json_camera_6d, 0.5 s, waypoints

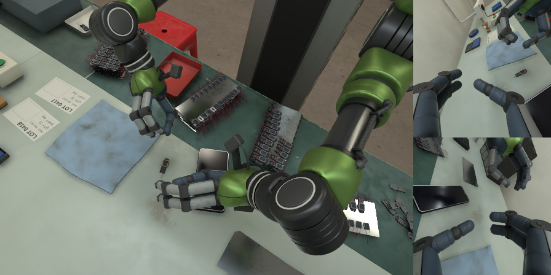R -91 -4 593, 26 96 -8, -40 4 -92, 24, tips 0 -21 129, 12 20 131, -12 20 130. L -49 78 504, -90 1 43, 42 -23 88, 22, tips 0 -5 137, 12 -44 147, -12 -44 147. Camera 621, 9 -54 -84
{"right": {"position": [-0.091, -0.004, 0.593], "rotation": [0.878, -0.273, -0.394, -0.400, 0.036, -0.916], "gripper": 0.024, "thumb": [0.000, -0.021, 0.129], "index": [0.012, 0.020, 0.131], "middle": [-0.012, 0.020, 0.130]}, "left": {"position": [-0.049, 0.078, 0.504], "rotation": [-0.114, -0.972, -0.205, 0.416, -0.234, 0.879], "gripper": 0.022, "thumb": [0.000, -0.005, 0.137], "index": [0.012, -0.044, 0.147], "middle": [-0.012, -0.044, 0.147]}}

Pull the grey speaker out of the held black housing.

{"right": {"position": [-0.092, 0.000, 0.602], "rotation": [0.927, -0.375, -0.013, 0.010, 0.059, -0.998], "gripper": 0.024, "thumb": [0.000, -0.021, 0.130], "index": [0.012, 0.020, 0.131], "middle": [-0.012, 0.019, 0.131]}, "left": {"position": [-0.049, 0.083, 0.509], "rotation": [0.235, -0.971, 0.047, 0.458, 0.153, 0.876], "gripper": 0.022, "thumb": [0.000, -0.005, 0.137], "index": [0.012, -0.044, 0.147], "middle": [-0.012, -0.044, 0.147]}}
